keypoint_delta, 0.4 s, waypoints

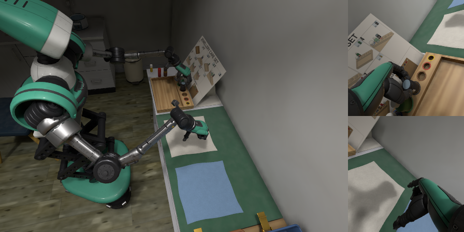R 142 730 499, 1 100 -1, 95 0 33, 72, tips 15 -12 123, 15 105 124, 6 44 75, -10 40 66, -22 39 60. L 99 776 946, 2 100 -1, -95 2 30, 24, tips 14 -26 124, 24 -66 125, 6 -66 125, -10 -43 56, -22 -42 51. Base. Camera 863, 4 76 65, 100 -5 0

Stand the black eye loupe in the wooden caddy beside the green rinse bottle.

R500500500504500502496500499t500500500i500500501m500500500r500500500l500500500 L500512500514499496487500505t501481494i499509498m500510496r500500500l500500500 B500500500
